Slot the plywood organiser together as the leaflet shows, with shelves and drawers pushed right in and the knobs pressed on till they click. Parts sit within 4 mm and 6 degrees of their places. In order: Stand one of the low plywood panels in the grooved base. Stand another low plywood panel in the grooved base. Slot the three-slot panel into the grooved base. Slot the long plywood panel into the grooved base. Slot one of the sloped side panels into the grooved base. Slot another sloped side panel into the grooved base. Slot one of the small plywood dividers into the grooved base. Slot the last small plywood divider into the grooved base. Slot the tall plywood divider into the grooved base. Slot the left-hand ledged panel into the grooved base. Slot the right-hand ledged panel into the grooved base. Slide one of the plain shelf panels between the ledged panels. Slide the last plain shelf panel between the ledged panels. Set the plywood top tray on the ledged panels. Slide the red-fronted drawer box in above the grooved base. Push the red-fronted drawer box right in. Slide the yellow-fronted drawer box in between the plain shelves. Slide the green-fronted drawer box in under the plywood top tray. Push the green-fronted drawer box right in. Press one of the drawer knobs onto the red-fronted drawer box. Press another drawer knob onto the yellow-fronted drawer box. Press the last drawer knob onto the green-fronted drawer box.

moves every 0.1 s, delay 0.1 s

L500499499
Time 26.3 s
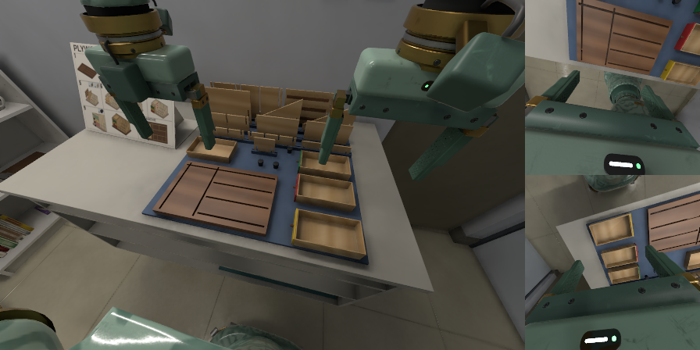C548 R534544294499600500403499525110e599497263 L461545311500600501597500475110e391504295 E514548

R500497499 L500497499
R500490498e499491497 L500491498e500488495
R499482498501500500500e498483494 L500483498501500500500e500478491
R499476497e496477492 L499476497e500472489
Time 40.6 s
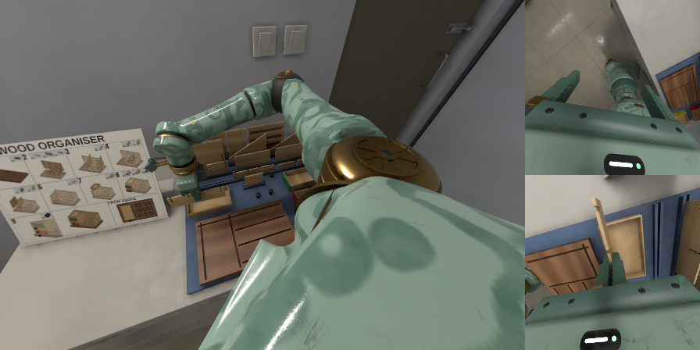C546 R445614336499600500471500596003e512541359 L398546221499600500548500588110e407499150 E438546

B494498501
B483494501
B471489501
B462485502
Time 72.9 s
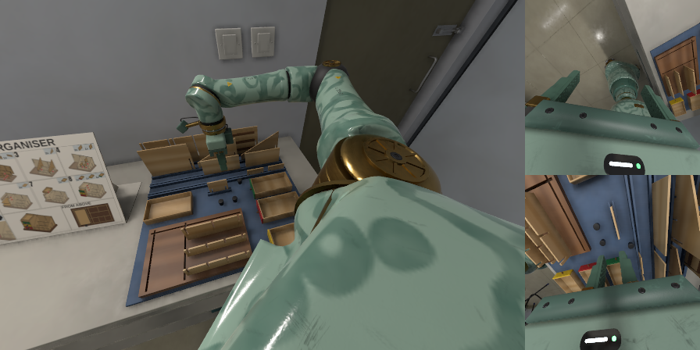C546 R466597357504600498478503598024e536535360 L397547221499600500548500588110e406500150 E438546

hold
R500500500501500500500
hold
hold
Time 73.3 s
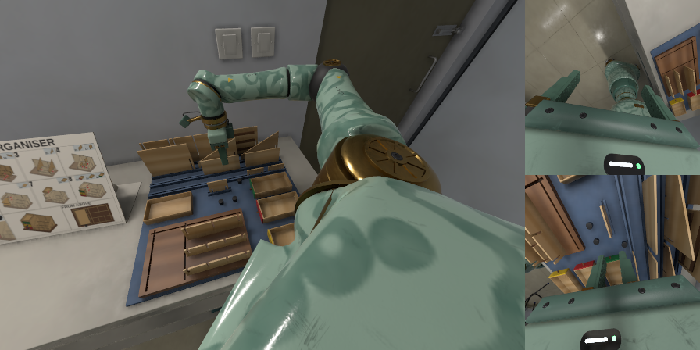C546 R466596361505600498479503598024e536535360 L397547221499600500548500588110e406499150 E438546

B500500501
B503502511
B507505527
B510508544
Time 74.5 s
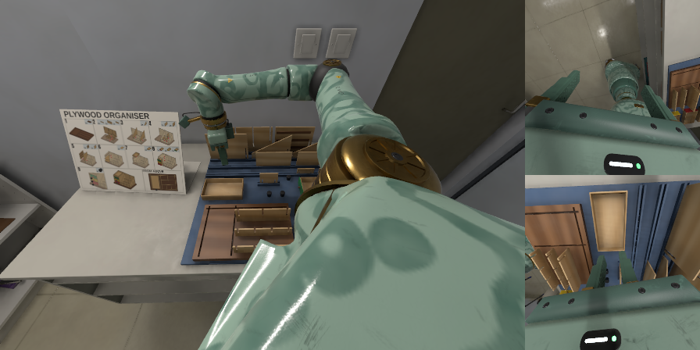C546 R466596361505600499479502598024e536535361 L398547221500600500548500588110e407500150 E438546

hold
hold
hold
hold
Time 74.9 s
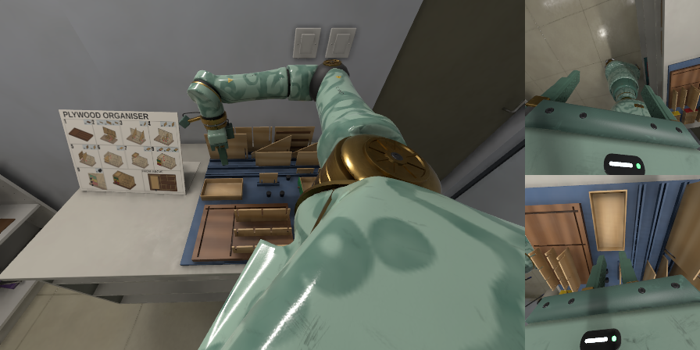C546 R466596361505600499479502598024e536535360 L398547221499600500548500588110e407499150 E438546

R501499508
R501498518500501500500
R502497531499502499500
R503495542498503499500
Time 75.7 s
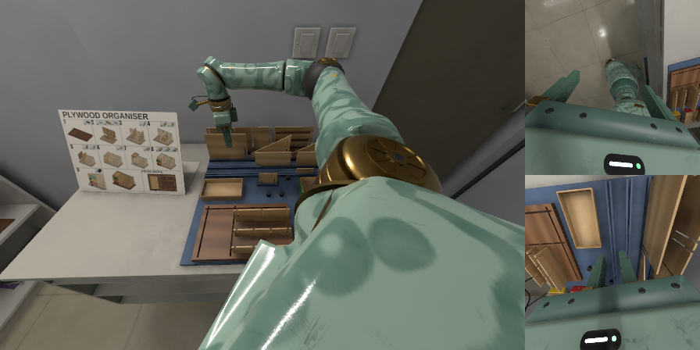C546 R468594383506600495484506598024e532534361 L397547221499600500548500588110e406499150 E438546

R508493550502505502500
R508496550504506502500
R508501546505507503500
R507506540506506503500
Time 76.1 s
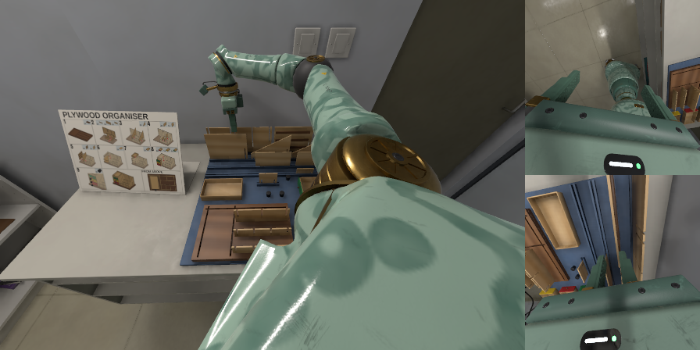C546 R471591402504600496490505599024e525533361 L397547221499600500548500588110e406499150 E438546

R505509526504504502500
R503509513503503501500
R500505504
hold
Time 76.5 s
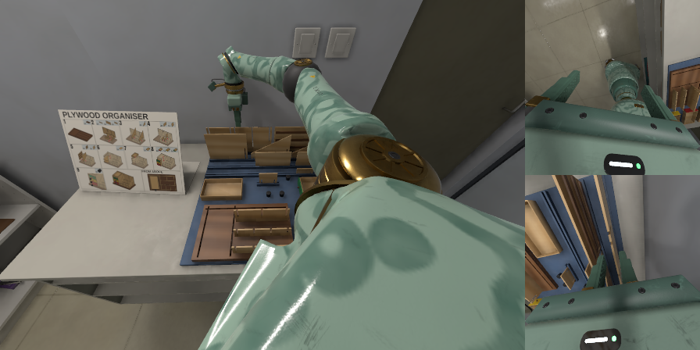C546 R474594416501600501498499600024e520535361 L397547221499600500548500588110e406499150 E438546

R500500500
hold
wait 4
R500499499
hold
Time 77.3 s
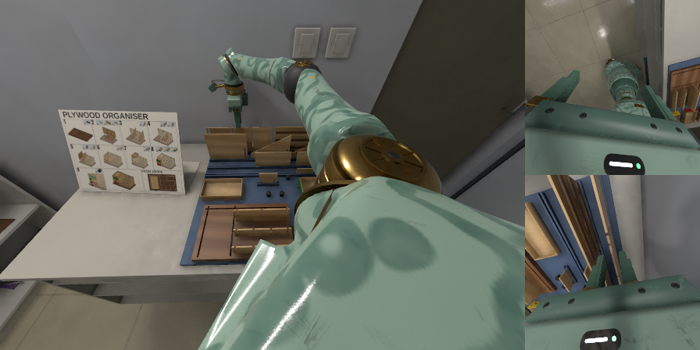C546 R474595416501600502498498600024e521536361 L397547221499600500548500588110e406499150 E438546

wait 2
R500505500
R501511500
R501517499499500500500
R501519500
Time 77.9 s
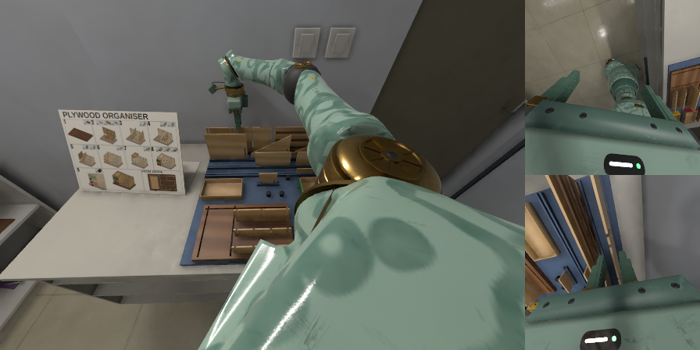C546 R474597416501600502498498600024e520537361 L397547221499600500548500588110e406499150 E438546

R501518500
R501513500
R500507499
R500502499
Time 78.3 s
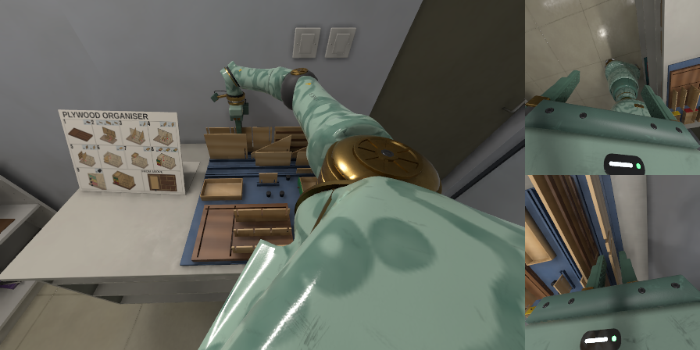C546 R474604416501600501498499600024e520540361 L397547221499600500548500588110e406499150 E438546

hold
R501499500500500501476
hold
hold
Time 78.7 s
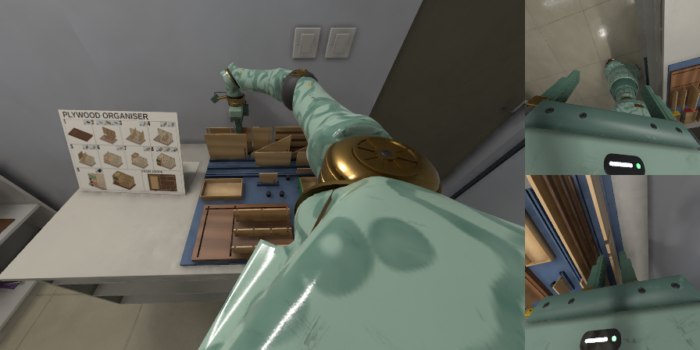C546 R474605416501600501498499600013e520540361 L397547221499600500548500588110e406499150 E438546

hold
hold
hold
R500491500
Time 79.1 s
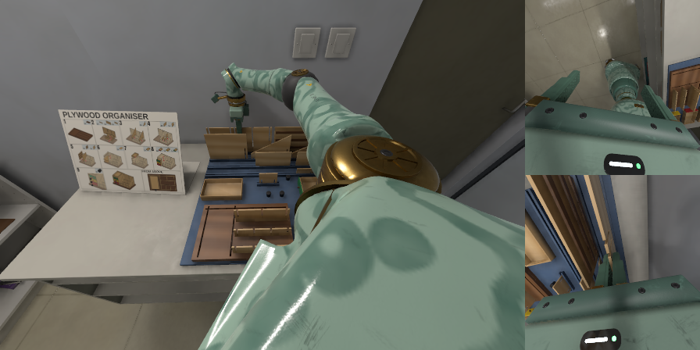C546 R474605416501600501498499600004e520540361 L397547221499600500548500588110e406499150 E438546

R500482500
R500473499
R500467499
R500457497
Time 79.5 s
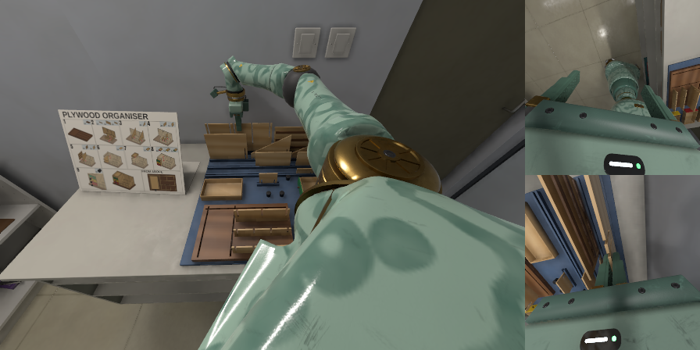C546 R474600416500600501498499600004e521537361 L397547221499600500548500588110e406499150 E438546

R499450494500499499500
R497447488501499499500
R494449481502499500500
R491455471504501500500
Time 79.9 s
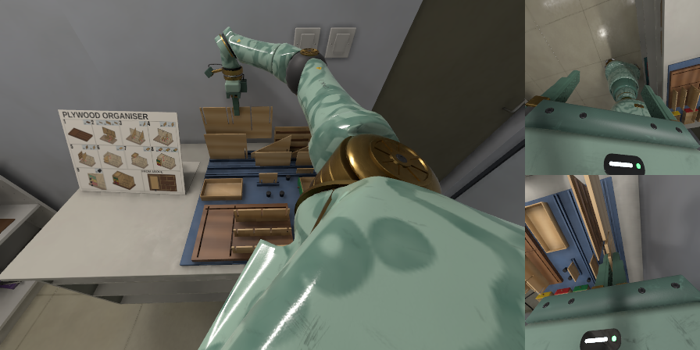C546 R473580414501600502497498600004e522529360 L397547221499600500548500588110e406499150 E438546

R489464463505502499500
R485477457506504499500
R482490456506506500500
R484498464504506500500
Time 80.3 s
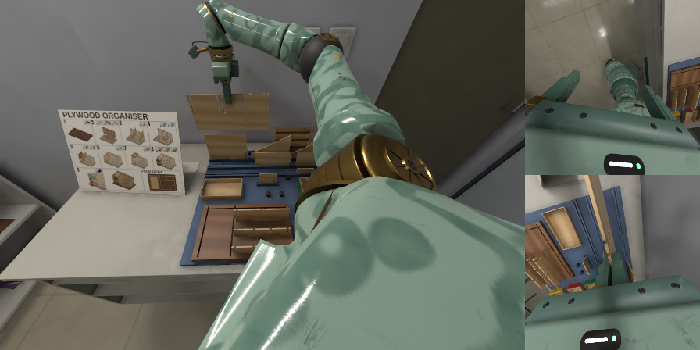C546 R468565400501600510500490600004e529524360 L397547221499600500548500588110e406499150 E438546

R489501475503504500500
R495502487501502500500
R499501495
hold
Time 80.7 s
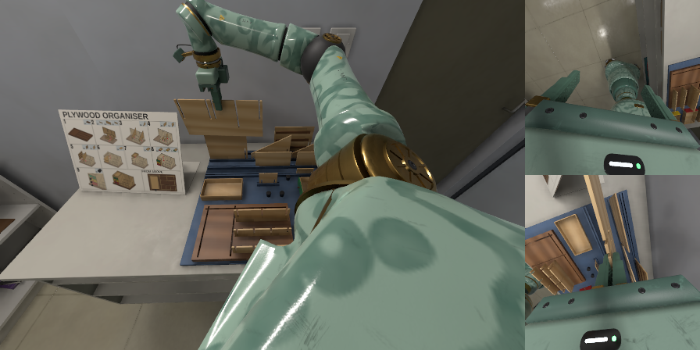C546 R463564389502599515506485599004e529524360 L397547221499600500548500588110e406499150 E438546

hold
B498499500
B493496501
B485491501
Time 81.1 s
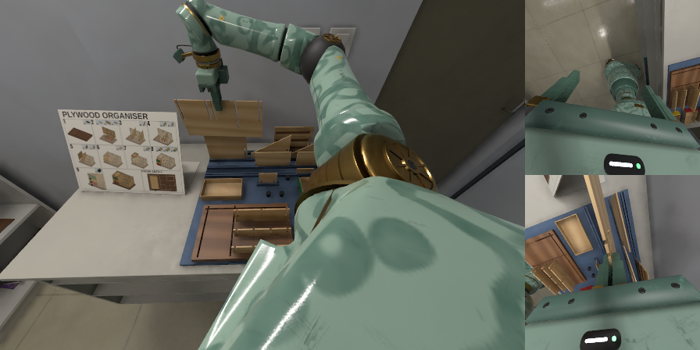C546 R463565389502599514507486599004e530524360 L398547221499600500548500588110e407499150 E438546

B477486501
B470481501
B465478501
B459475501
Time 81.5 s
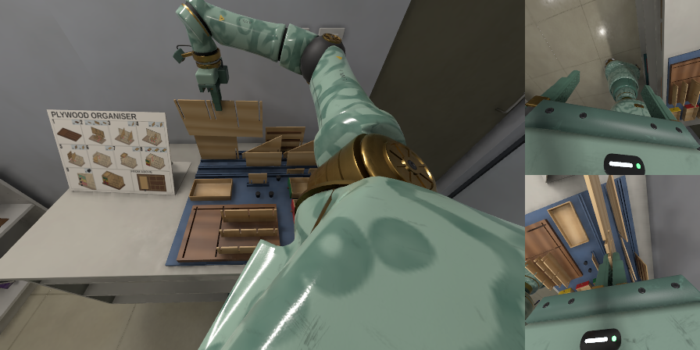C546 R463565389502599514507486599004e527524359 L398547221499600500548500588110e404499150 E438546

B456473501
B454472501
B454471501
B455472501
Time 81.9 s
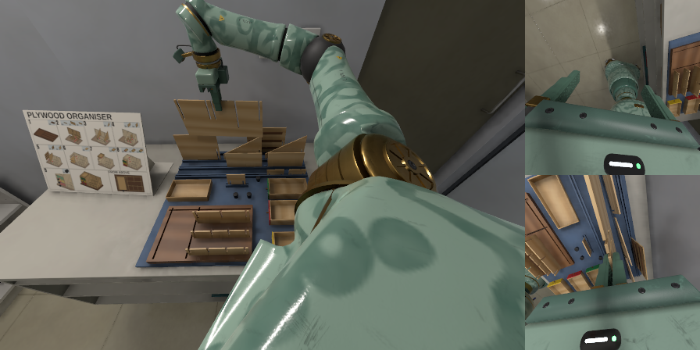C546 R463565389502599514507486599004e526524359 L397547221499600500548500588110e403499150 E438546

B458474501
B462477501
B467480501
B474484501
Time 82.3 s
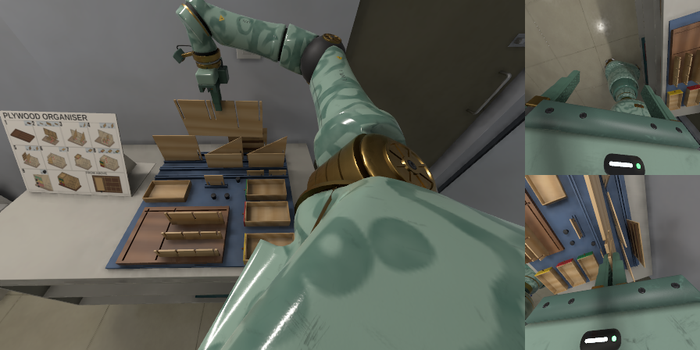C546 R463565389502599514507486599004e527524360 L397547221499600500548500588110e404499150 E438546

B482489500
B490494500
hold
hold
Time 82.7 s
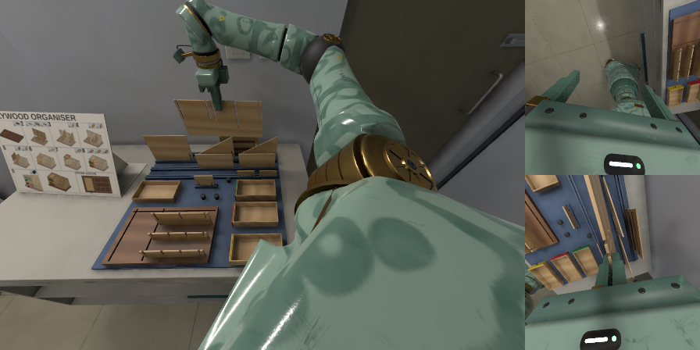C546 R463565389502599514507486599004e529524360 L397547221499600500548500588110e406499150 E438546

hold
hold
hold
R496504492
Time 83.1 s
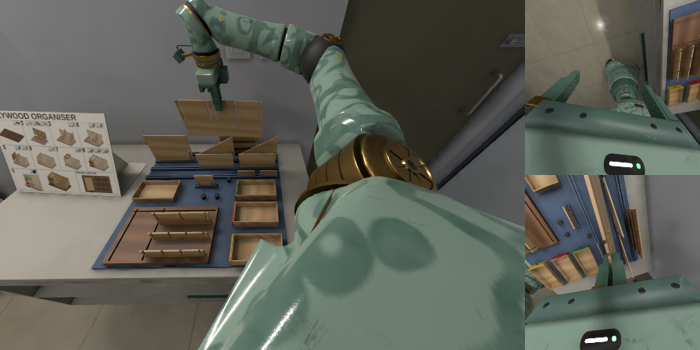C546 R463565389502599514507486599004e529524360 L397547221499600500548500588110e406499150 E438546

R489509484499499500500
R481515473497499501500
R475519463496498501500
R472521458496498501500
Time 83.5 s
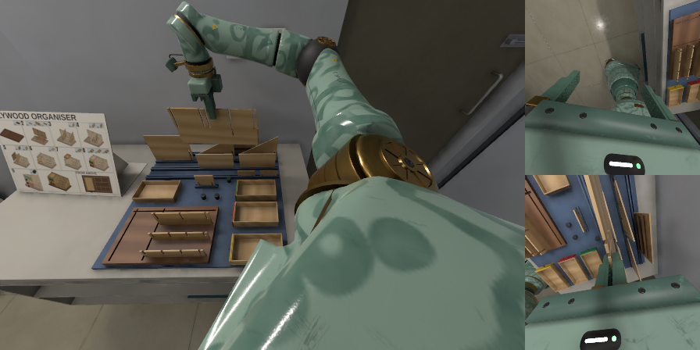C546 R458568382501599512506487599004e527525360 L397547221499600500548500588110e406499150 E438546

R470520457496499502500
R469520457497499502500
R469519457497499501500
R469519457
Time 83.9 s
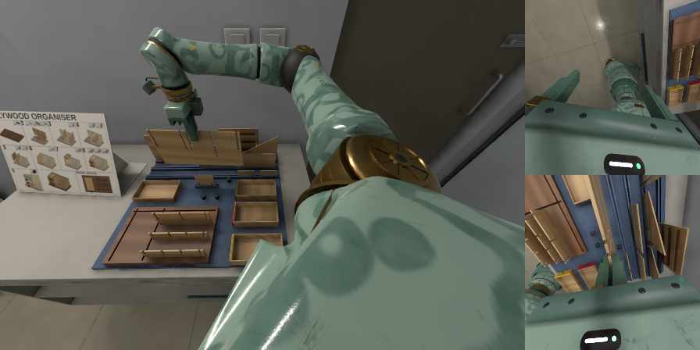C546 R446577365499600508504492600004e518529360 L397547221499600500548500588110e406499150 E438546

R469519458498499501500
R470521459498498501500
R470523459498498500500
R471525462498498500500
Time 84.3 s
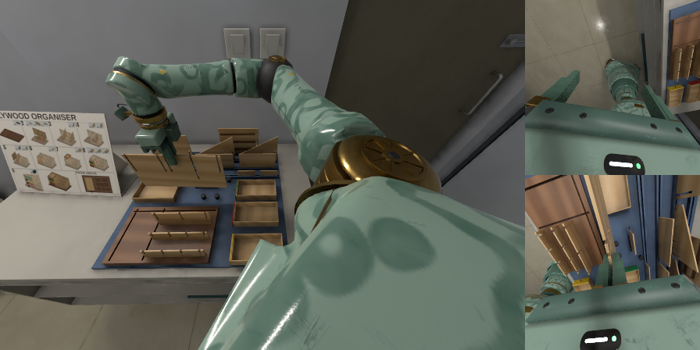C546 R431587345499600504502496600004e504533358 L397547221499600500548500588110e406499150 E438546

R475527466497498500500
R483524477498498500500
R492518488499499500500
R498509496
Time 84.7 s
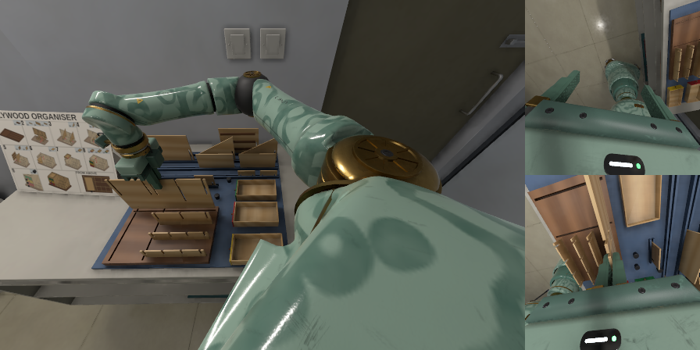C546 R422597334500600501499499600004e492539353 L398547221499600500548500588110e407499150 E438546

hold
hold
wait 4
R501499501
hold
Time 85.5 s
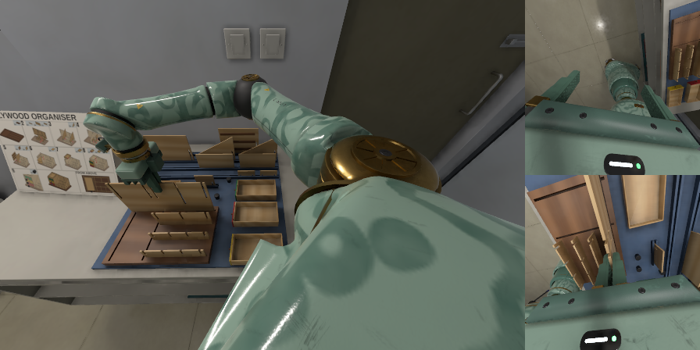C546 R422600333499600501499499600004e491540352 L397547221499600500548500588110e406499150 E438546

hold
hold
R502499501500500499500
R503499503
R502500503500499499500
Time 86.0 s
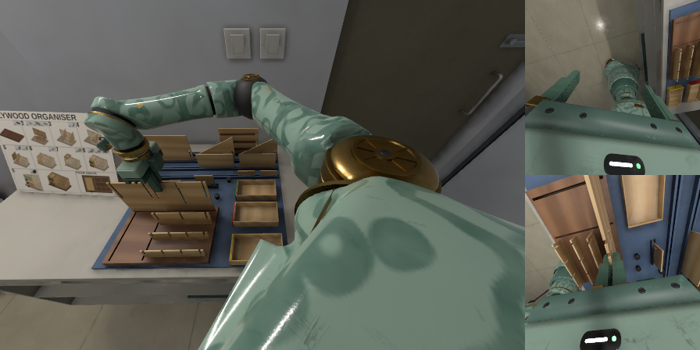C546 R422600334500600501499499600004e491540353 L397547221499600500548500588110e406499150 E438546

R501502501
R500502498
hold
R500500499
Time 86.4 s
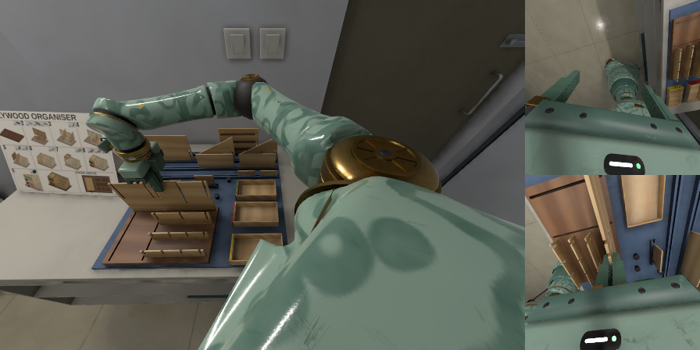C546 R422600334501600501498499600004e491540353 L397547221499600500548500588110e406499150 E438546

R499501500
R498501500
R498500500500501500500
R499500500
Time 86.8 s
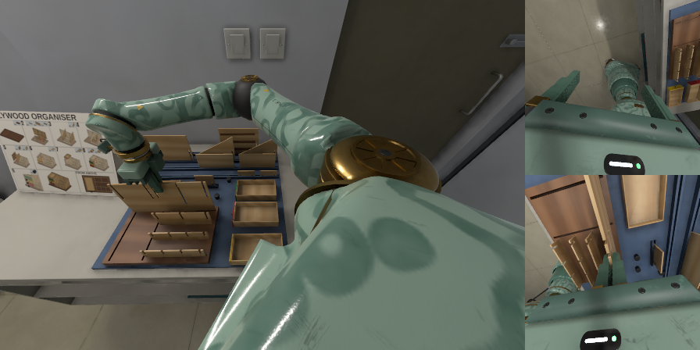C546 R422601334501600501498499600004e491541352 L397547221499600500548500588110e406499150 E438546

R501502500500500502500
R502503500
R502503500
R501502500
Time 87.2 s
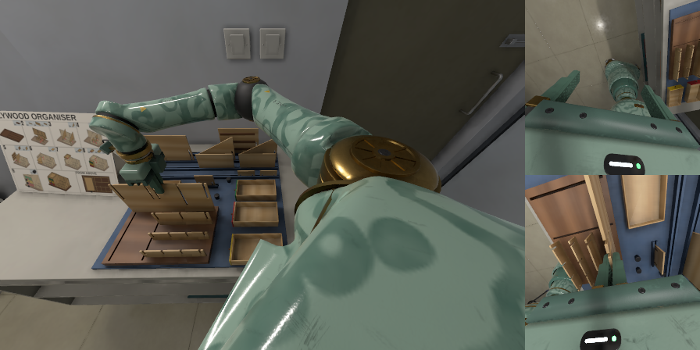C546 R422602334499600500499500600004e492541353 L397547221499600500548500588110e406499150 E438546

R501503500
hold
hold
hold
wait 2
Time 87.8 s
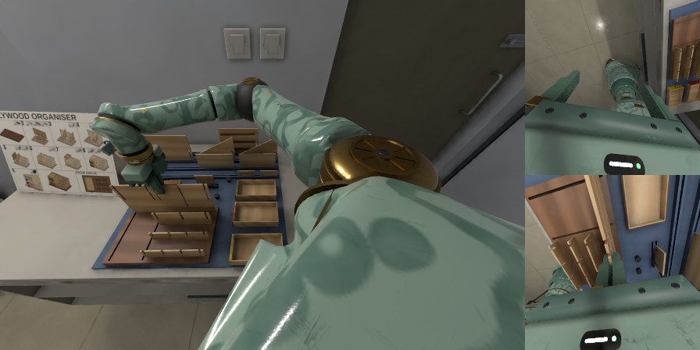C546 R422603334499600500499500600004e492542353 L397547221499600500548500588110e406500150 E438546

R501501500500500500514
hold
hold
hold
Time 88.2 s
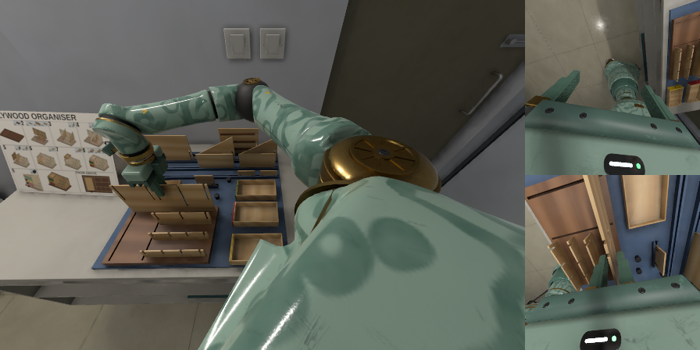C546 R422603334500600500499500600018e492542353 L397547221499600500548500588110e406499150 E438546

hold
hold
hold
R500489500
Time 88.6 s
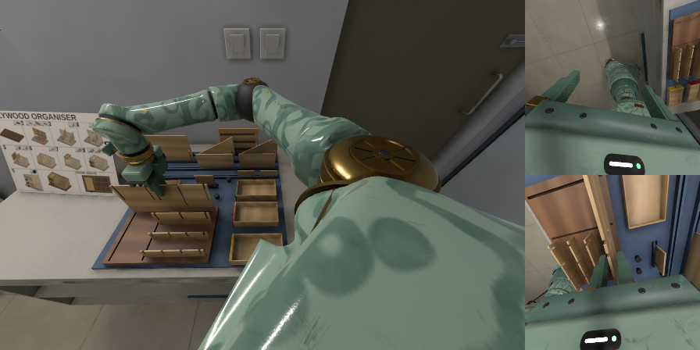C546 R422603334500600500499500600018e492542353 L397547221499600500548500588110e406499150 E438546

R501479501
R503472506
R507472515
R512477530
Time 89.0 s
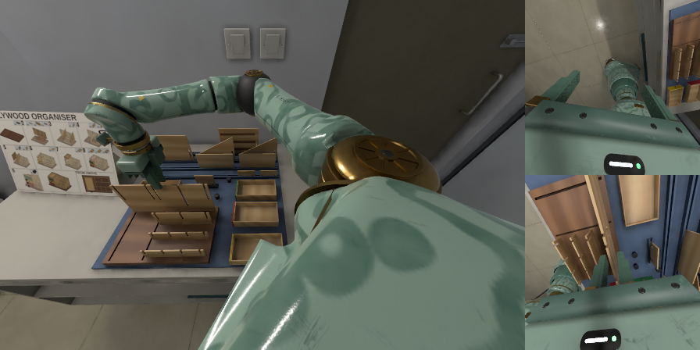C546 R423595336499600500499500600018e493538353 L397547221499600500548500588110e406500150 E438546

R517486543500500499506
R521494550
R521499552
R521503552
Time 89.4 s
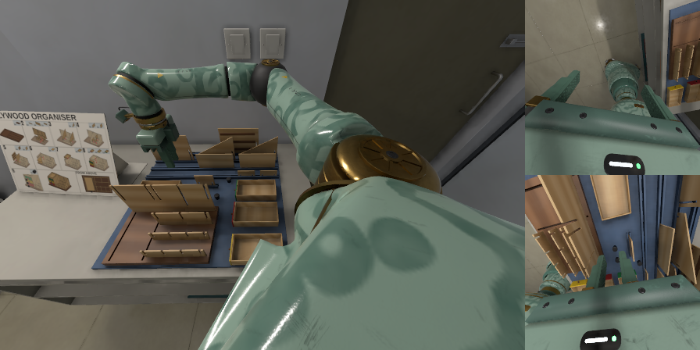C546 R430590354500600500499500600024e501534357 L397547221499600500548500588110e406500150 E438546

R521506551
R520510551
R519512550
R519515550
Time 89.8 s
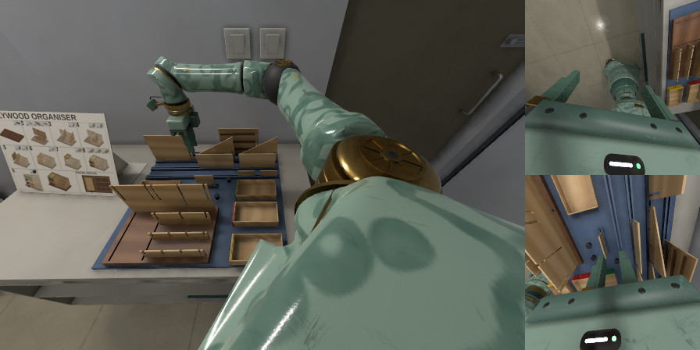C546 R439593375501600500499500600024e509535359 L397547221499600500548500588110e406500150 E438546

R519517549
R518521547
R516524543
R512524530
